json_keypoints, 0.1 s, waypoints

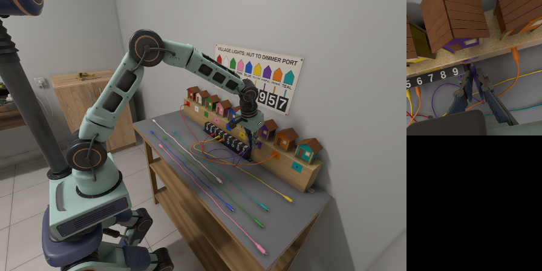R 643 -156 118, 34 1 -94, 5 -100 1, 11. Base. Camera 51 -600 598, 49 69 -53, 82 -57 2
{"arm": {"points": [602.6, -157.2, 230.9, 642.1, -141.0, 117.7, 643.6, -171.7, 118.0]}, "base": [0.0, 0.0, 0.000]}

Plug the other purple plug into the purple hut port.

{"arm": {"points": [617.9, -156.1, 231.2, 657.7, -144.9, 118.1, 658.9, -164.9, 118.3]}, "base": [0.2, 0.5, 0.000]}
